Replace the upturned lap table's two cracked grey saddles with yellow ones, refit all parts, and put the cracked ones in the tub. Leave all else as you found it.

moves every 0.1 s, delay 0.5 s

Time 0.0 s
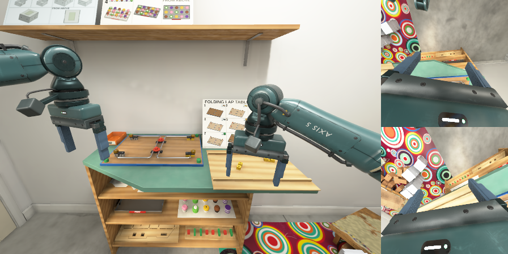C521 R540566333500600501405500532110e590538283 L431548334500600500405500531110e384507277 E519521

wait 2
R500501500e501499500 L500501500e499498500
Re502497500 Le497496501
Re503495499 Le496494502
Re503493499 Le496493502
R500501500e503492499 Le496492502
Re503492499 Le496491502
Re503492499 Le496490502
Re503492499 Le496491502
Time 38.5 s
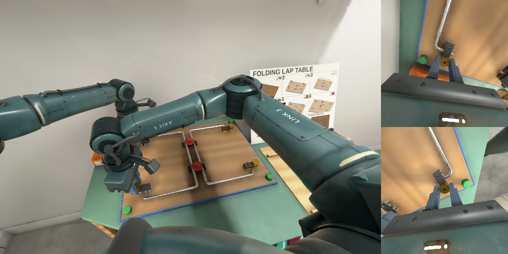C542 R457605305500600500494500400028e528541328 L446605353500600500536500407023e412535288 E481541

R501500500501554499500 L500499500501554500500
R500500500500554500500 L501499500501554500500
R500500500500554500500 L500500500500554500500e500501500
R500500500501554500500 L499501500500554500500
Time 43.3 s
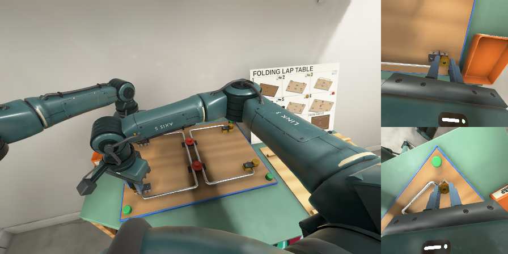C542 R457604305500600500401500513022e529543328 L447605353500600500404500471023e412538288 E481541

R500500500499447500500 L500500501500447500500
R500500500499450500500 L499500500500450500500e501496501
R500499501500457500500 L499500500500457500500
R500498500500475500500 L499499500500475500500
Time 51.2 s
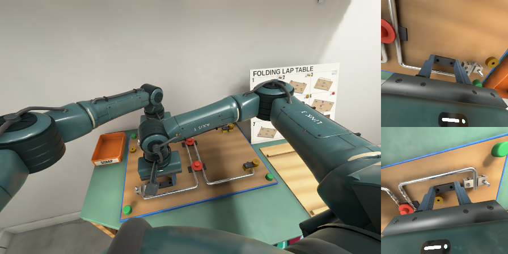C542 R478611310500600500403500477051e549546332 L467611358500600500403500477055e431543293 E481541

R500489501 L499489500
R503483505 L494481498
R507481511500500500460 L487476495500500500503
R514485522500500500460 L475476491
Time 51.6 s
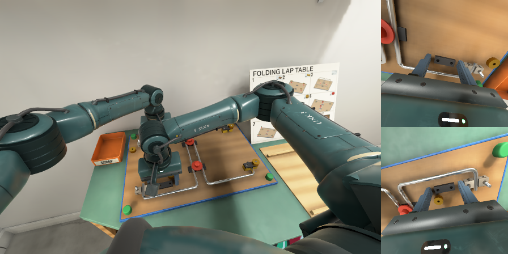C542 R478611310500600500403500477064e549546332 L467612358500600500403500477064e431543293 E481541

R520492532500500500461 L464480486e461482488
R525495540e530491498 L457481483
R527495542e530491496 L454480483
R525495539 L459482485
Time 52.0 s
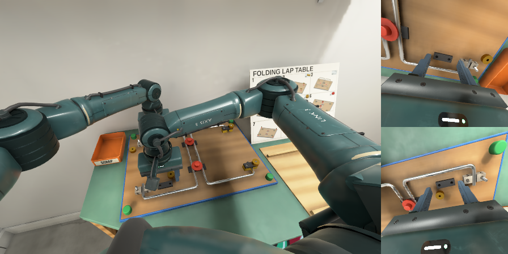C542 R479604313500600500403500477060e552542332 L464604357500600500403500477065e426539293 E481541

R520498531 L468487487499499500500
R514499521 L478492491
R508499512 L487495495
R503499506 L494498498500500500500
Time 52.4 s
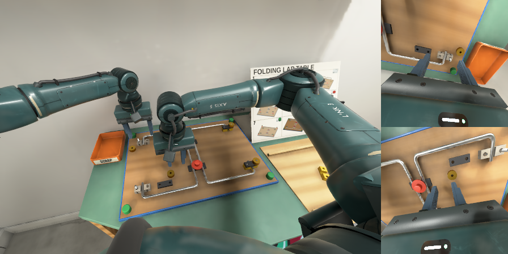C542 R489600329500600500403500477024e565538331 L447594350500600501403500477067e408530286 E481541

R501500502
L499500500
hold
hold
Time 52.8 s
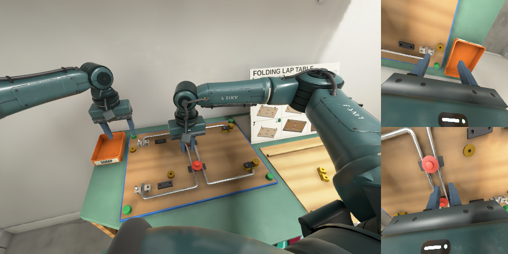C542 R496600339500600500403500477021e571538330 L436590346500600500403500477067e400529280 E481541

hold
R500504500500500498500
R500509501500500497500
R501516501500500497500
R501521501501500497500
R501518501
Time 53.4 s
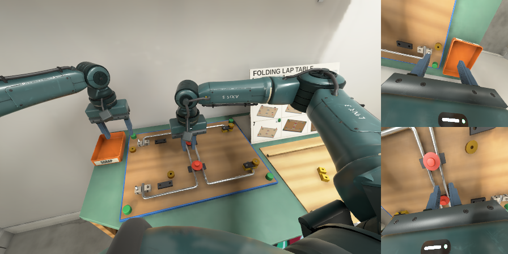C542 R496600340500600500403500477021e571538330 L435590346500600500403500476067e399528280 E481541

R500511500500500500479
R500506500500500500500
hold
hold
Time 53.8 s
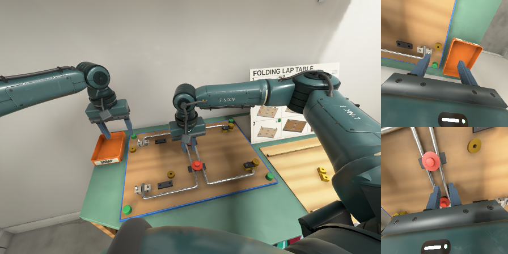C542 R497605340504600500403504477021e568541330 L436590346500600500403500476067e399528280 E481541

hold
hold
R500501500499500504500
R500501500498500508500
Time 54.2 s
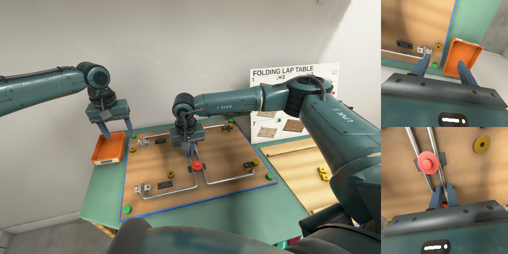C542 R497610340505600501403505477009e568542330 L436590346500600500403500476067e399528280 E481541

R500500500497500511500
R499500500497500513500
R499500500497500512500
R500500500498500509500
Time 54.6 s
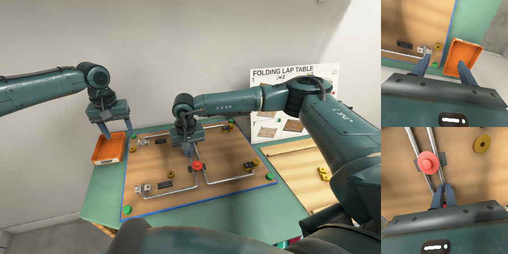C542 R497610340503600501403503477008e569543330 L436590346500600500403500476067e399528280 E481541

R500500500499500505500
hold
hold
R494500499
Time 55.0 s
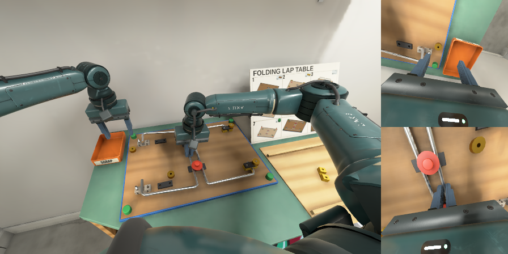C542 R496610340485599496404485477008e578545327 L436590346500600500403500476067e399529280 E481541

R490499498
R491493498
R493487496
R497487488
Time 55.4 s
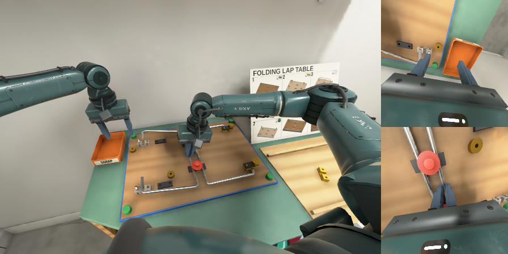C542 R496610340481598495405481477008e580546326 L436590346500600500403500476067e399528280 E481541

R500491479500500499500
R502495470500500498500
R504498462501500497500e502496500
R504502463501500496500e497495502
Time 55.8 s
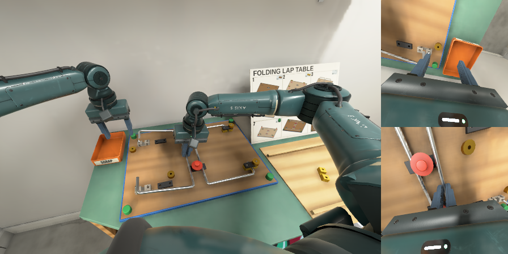C542 R493607339481598495405481477008e577545327 L436590346500600500403500476067e399528280 E481541

R503505470501500495500e491499503
R502508482501500492500e484500505
R501512492502500490500e477501506
R500512498502500491500
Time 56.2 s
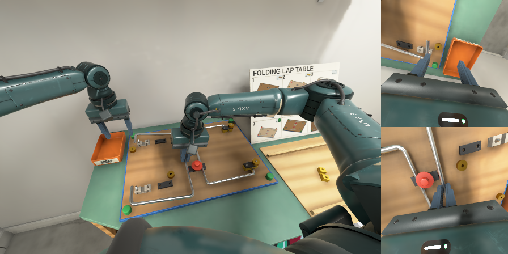C542 R493605326484599497404484477008e577543327 L436590346500600500403500476067e399528280 E481541

R500509500501500494515
R500505500501500497500
R500501500500500499500
hold
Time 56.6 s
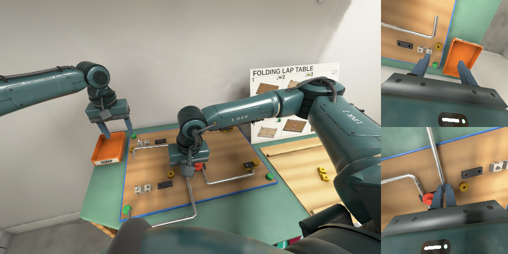C542 R494608317496600499403496477008e571543330 L436590346500600500403500476067e399528280 E481541

hold
hold
R500494500 L503501495
R500486500 L507503489
